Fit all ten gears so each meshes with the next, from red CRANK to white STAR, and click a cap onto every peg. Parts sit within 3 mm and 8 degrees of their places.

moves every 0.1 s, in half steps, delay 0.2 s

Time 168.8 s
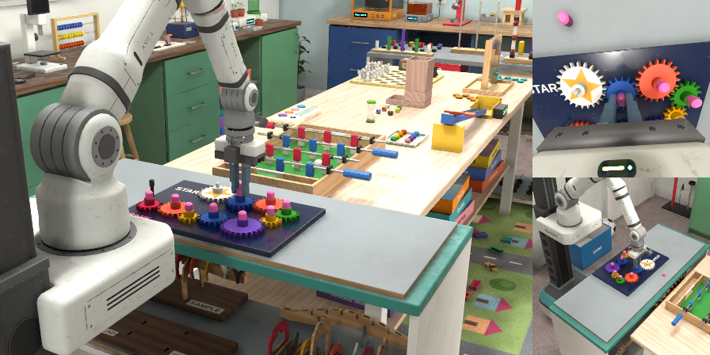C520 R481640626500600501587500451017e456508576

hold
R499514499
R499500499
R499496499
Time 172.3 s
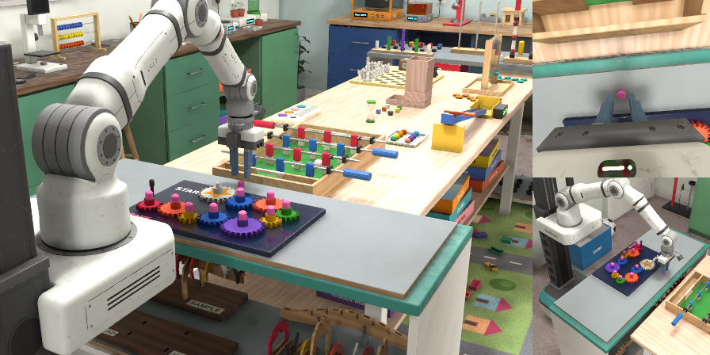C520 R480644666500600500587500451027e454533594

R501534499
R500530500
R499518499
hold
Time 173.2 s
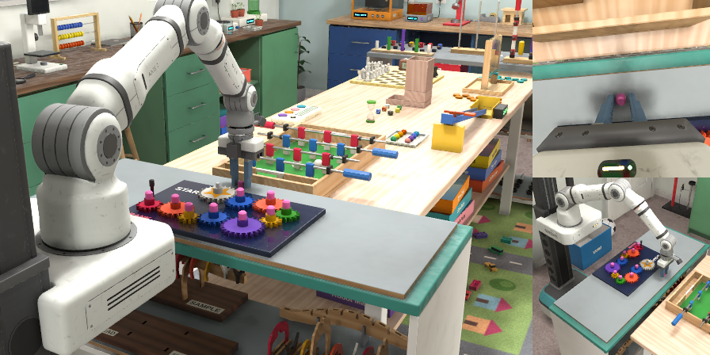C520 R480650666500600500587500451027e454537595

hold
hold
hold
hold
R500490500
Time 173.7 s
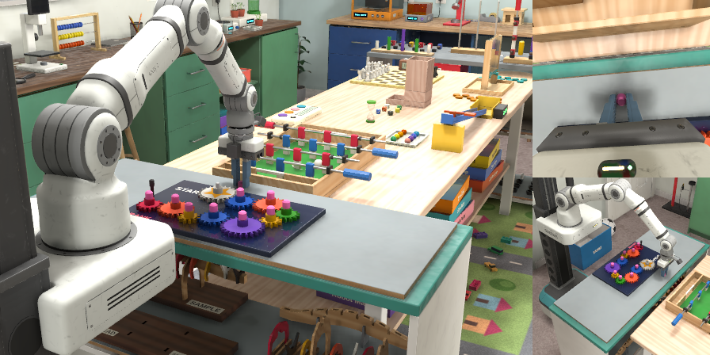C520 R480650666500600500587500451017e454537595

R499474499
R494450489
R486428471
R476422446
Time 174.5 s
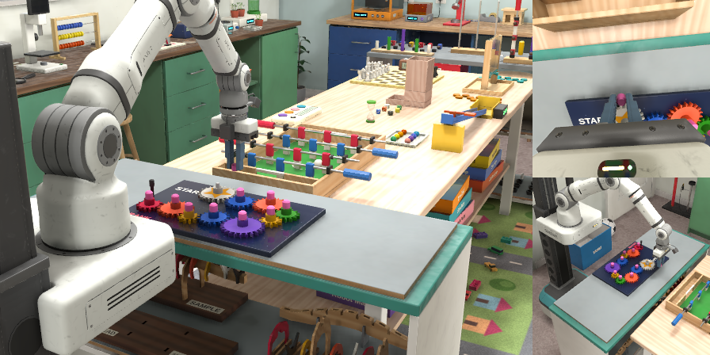C520 R476635657500600501587500451017e450520587

R474518448
R489522474
R497514492
R499506499
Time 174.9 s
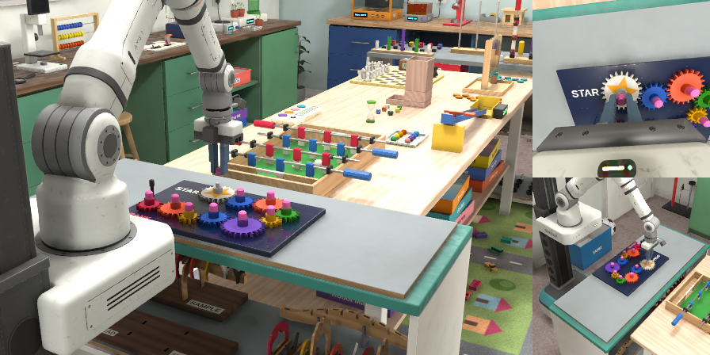C520 R467634640500600501587500451017e446509580

R500502500
hold
hold
hold
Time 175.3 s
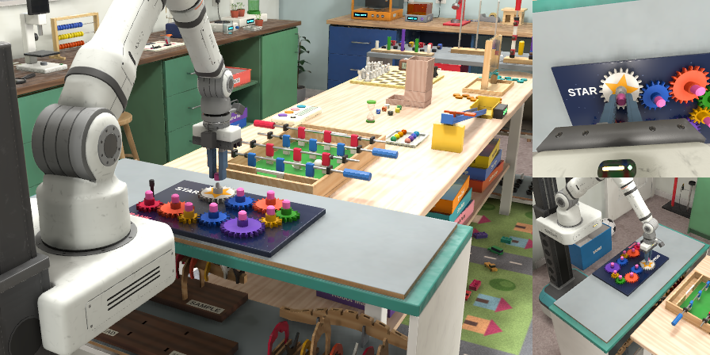C520 R467636640500600500587500451017e447509580

R500504500
R499510499
R499518499
R499522499
R500528500
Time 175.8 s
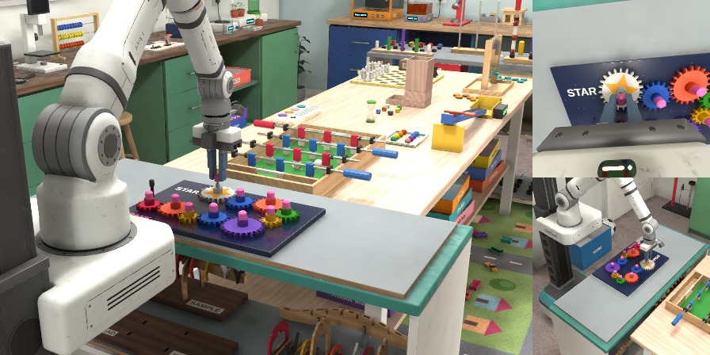C520 R467637640500600500587500451017e447510581

R500532500
R500530500
R499536499
hold
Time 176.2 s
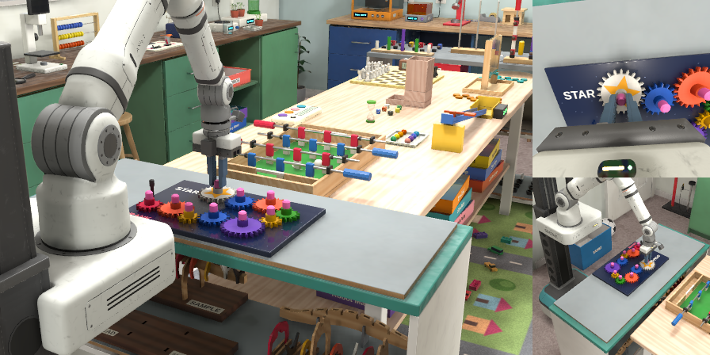C520 R467640640500600501587500451017e447512583

R499532499
R499518499
R499506499
R499502499
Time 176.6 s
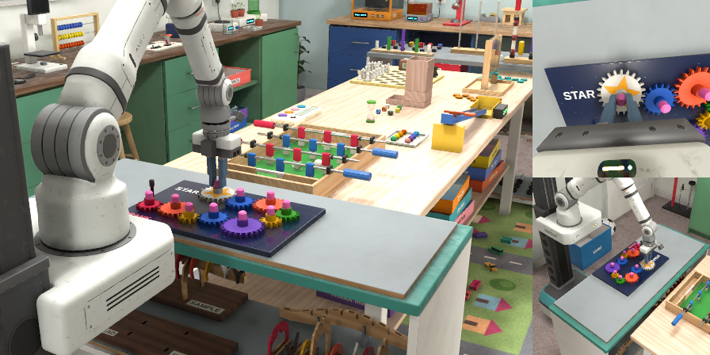C520 R467641640500600501587500451017e447512583

hold
hold
R500502500499500501540
R500502500499500501540
R500502500500500500540
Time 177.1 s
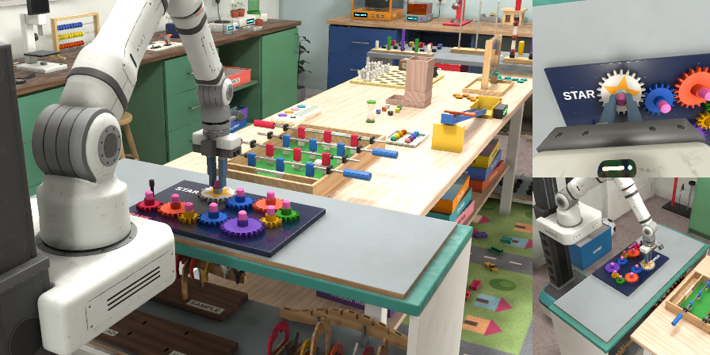C520 R467641640500600501587500451017e447512582

R500502500500500500540
R499500499500500500540
R499498499500500500534
hold
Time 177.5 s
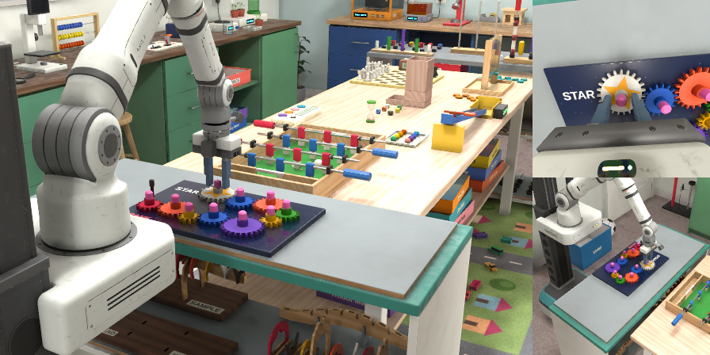C520 R467641640500600501587500451041e447512582

hold
hold
hold
R501498499
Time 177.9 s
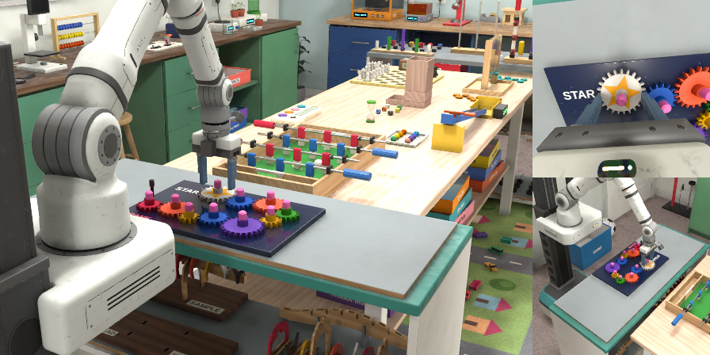C520 R467641640500600501587500451070e447512582

R501482499
R501460499
R498428496
R495402490
R492386479
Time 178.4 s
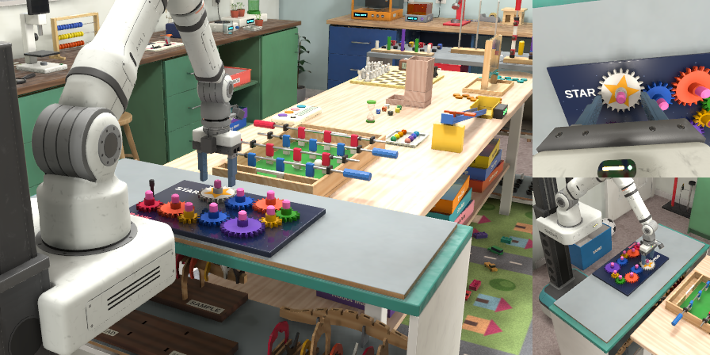C520 R467636640500600501587500451070e446507579

R490386467
R483396447
R478412429
R473442417
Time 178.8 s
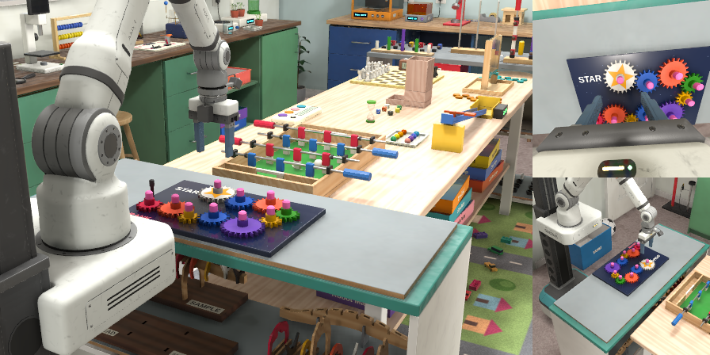C520 R465616636500600501587500451070e442497569

R473470417
R480500439
R490516467
R497518489
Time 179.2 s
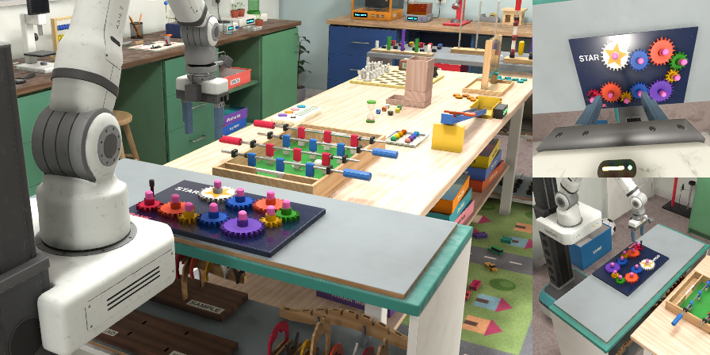C520 R460604620500600501587500451070e437486553

hold
hold
hold
R500500500
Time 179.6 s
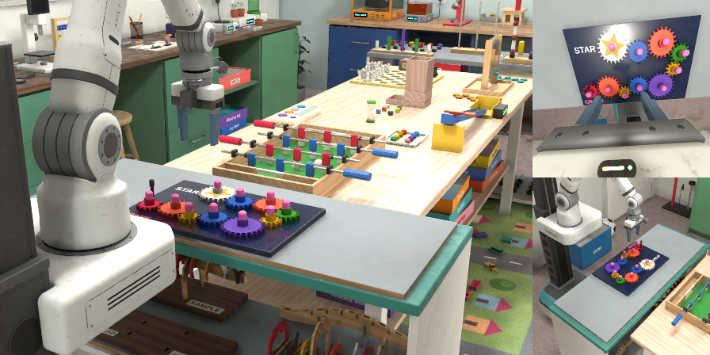C520 R459606616500600501587500451070e436485551

hold
hold
hold
hold
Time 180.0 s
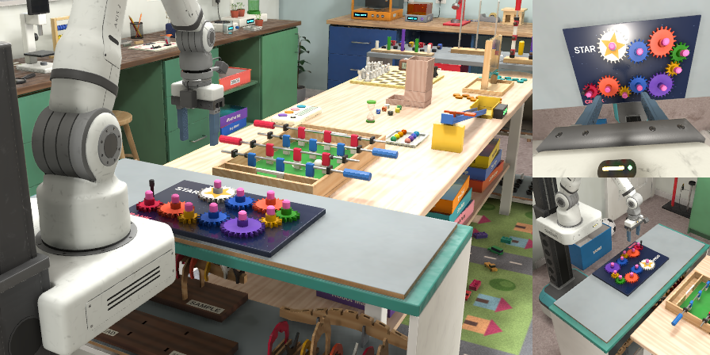C520 R459606616500600501587500451070e436485551

hold
hold
hold
hold
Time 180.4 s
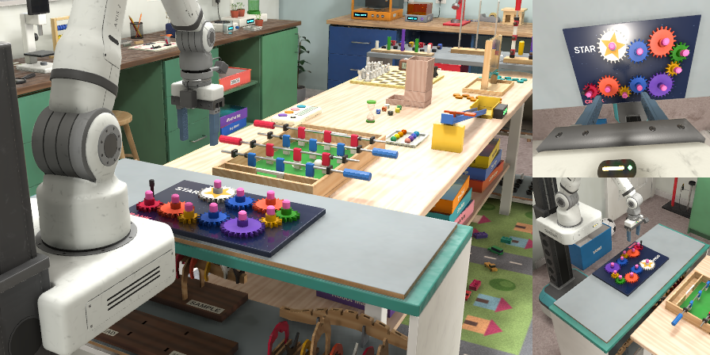C520 R459606616500600501587500451070e436485551

done
